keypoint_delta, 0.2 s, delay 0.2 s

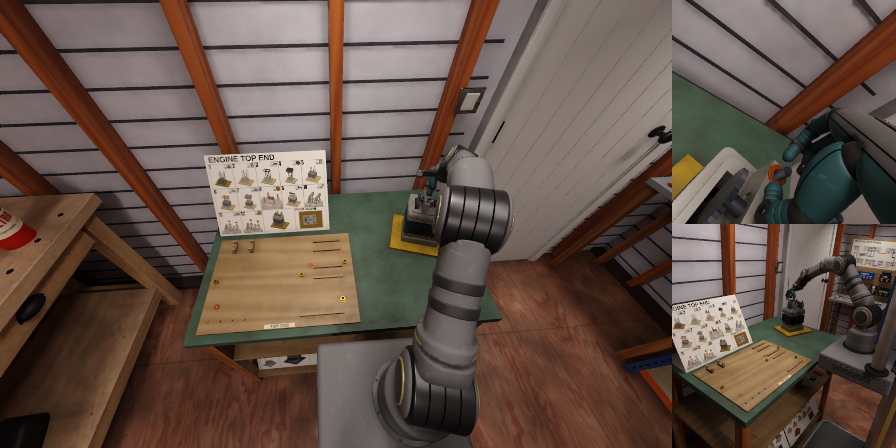R 303 536 609, -6 100 1, 24 0 97, 14, tips 14 21 91, 14 58 92, 5 37 58. Base. Camera 745, 0 76 65, 100 0 0

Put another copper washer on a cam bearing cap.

R500482500t500500500i500500500m500500503 B500500500
